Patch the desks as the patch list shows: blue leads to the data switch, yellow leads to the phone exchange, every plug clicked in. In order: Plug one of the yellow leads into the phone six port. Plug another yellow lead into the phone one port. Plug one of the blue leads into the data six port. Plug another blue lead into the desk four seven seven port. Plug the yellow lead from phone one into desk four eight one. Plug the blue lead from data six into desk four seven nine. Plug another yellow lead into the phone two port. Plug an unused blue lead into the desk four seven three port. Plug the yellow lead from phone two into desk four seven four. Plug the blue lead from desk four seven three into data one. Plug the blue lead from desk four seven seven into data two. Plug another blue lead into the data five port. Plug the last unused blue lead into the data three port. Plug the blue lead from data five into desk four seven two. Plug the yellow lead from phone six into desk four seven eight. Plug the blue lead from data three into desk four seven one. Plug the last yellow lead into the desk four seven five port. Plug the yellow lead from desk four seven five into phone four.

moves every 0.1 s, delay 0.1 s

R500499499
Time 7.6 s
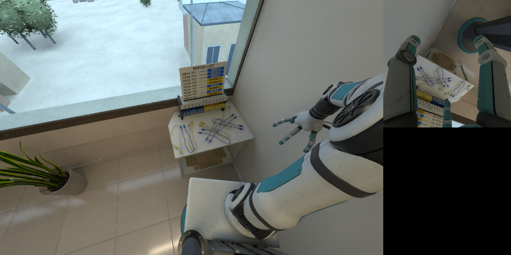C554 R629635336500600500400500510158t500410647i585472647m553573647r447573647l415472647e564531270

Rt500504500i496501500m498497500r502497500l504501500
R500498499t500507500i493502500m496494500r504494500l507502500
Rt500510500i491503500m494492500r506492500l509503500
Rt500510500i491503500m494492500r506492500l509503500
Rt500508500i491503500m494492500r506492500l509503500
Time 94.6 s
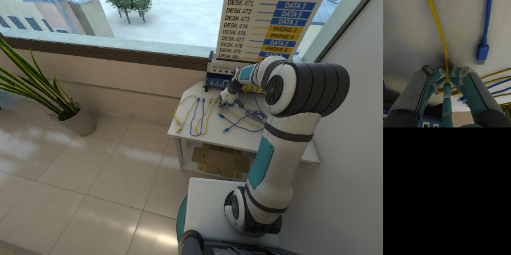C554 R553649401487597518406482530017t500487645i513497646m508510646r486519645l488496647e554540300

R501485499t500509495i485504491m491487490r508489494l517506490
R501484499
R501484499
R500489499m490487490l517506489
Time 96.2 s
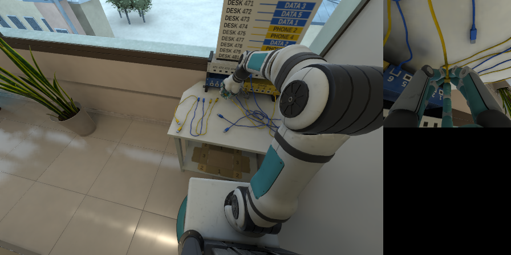C554 R554624401487594533408476531017t500487645i513497646m508511647r486520645l488496647e553534286

R525462483510512503500
R536475476509514504500
R542485473507516504500
R545491473506517503500
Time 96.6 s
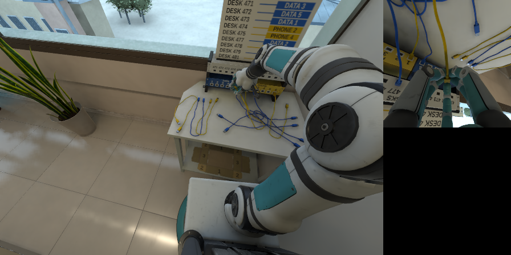C554 R565609394490587548416467543017t500487645i513497646m508511647r486520645l488496647e553530269

R546493475506517503500i484504490m490486489r509488493l518506488
R549495483506517503500t500511494i482505489m488484488r510486492l520507487
R551497495505517503500t500509494i484504490m490486489r509488493l518506488
R551500507504516503500t500511494i482505489m488484488r510486492l520507487
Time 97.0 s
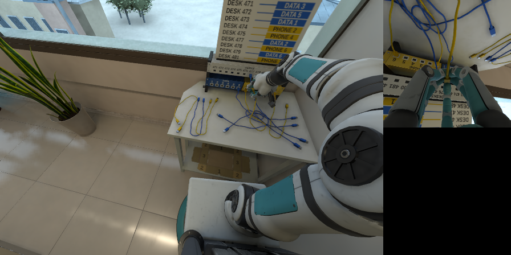C554 R586607386499582558431458559017t500487645i513497646m508511646r486519645l488496647e551529258

R550502515504515502500t500509494i484504490m490486489r509488492l518506488
R549503519505514502500t500511494i482505489m488484488r510486492l520507487
R548503520505513502500t500512493i480505487m487482486r511484490l522507485
R544504521504511501500t500513492i479506486m487481485r512483489l523508484
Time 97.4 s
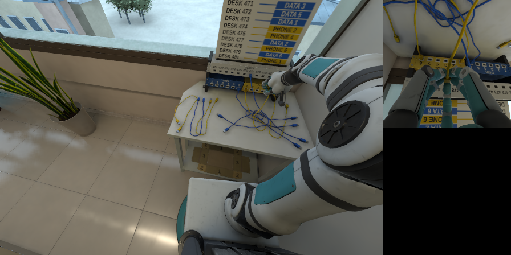C554 R610608394510578562449450570017t500487645i513497646m508511646r486519646l488496647e557530269

R538505525504508501500
R527505524504505501500
R515504518
R505502510
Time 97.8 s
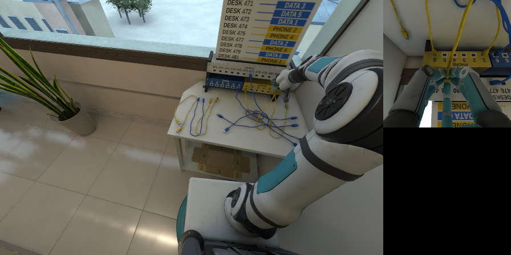C554 R622610402514575565455447572017t500487645i513497646m508511646r486519646l488496647e563532277

R501500504t500508495i485504491m490487490r508489493l517506489
R500499501501501500500
hold
hold
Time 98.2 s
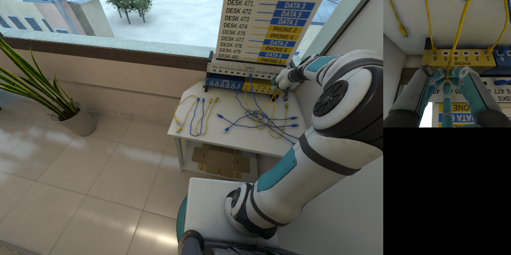C554 R622610405514575565456446572017t500487645i513497646m508511647r486519646l488496647e564533280

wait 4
R501499502501500499500
R502499506502500499500
R502499508
R502499508
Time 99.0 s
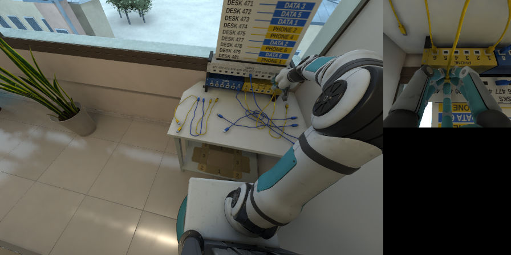C554 R623610407515573566455445571017t500487645i513497646m508511647r486519646l488496647e565534282

R502499508
R502499507501500500500
R502499506502500500500
R502498506504500499500
